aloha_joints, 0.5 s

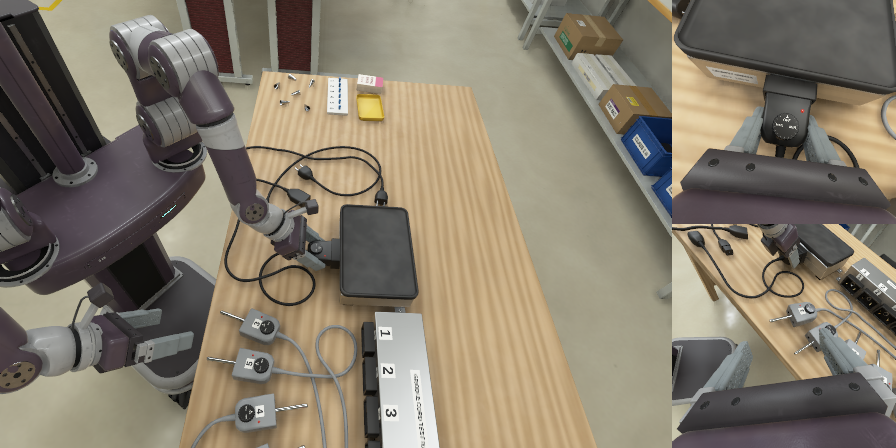R joints 19 25 2 136 76 54 -6, 387 -113 120, 24 74 -63, 93 0 36, 94. L joints -10 -2 65 94 76 -29 143, 466 227 29, 52 38 -76, 58 -81 -1, 54. Torso joints 614. Camera 741 -182 799, -30 52 -80, 81 58 8
[-0.170, -0.032, 1.131, 1.639, 1.326, -0.502, 2.504, 0.58, 0.329, 0.434, 0.030, 2.366, 1.318, 0.941, -0.096, 1.00, 0.614]

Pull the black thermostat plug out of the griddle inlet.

[-0.257, -0.106, 1.164, 1.720, 1.360, -0.535, 2.559, 0.47, 0.331, 0.428, 0.032, 2.372, 1.321, 0.942, -0.102, 1.00, 0.614]
